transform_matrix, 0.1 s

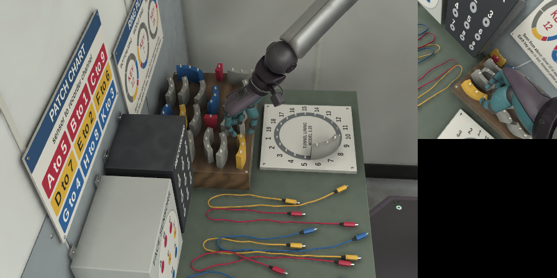R 624 114 82, -6 -1 -100, 98 20 -6, 14, tips 15 26 124, 15 68 126, 7 43 74, -10 40 66, -22 39 60. Base. Camera 522 1101 1064, 13 -69 -71, -99 -12 -7
matrix: -0.205 0.977 -0.057 0.624 0.979 0.205 -0.014 0.114 -0.002 -0.059 -0.998 0.082; gripper: 0.014; thumb: 0.015 0.026 0.124; index: 0.015 0.068 0.126; middle: 0.007 0.043 0.074; ring: -0.010 0.040 0.066; little: -0.022 0.039 0.060
base: 0.000 0.000 0.000

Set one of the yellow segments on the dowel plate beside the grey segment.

matrix: -0.205 0.977 -0.056 0.624 0.979 0.205 -0.012 0.115 0.000 -0.057 -0.998 0.080; thumb: 0.015 0.025 0.125; index: 0.016 0.067 0.125; little: -0.021 0.039 0.059
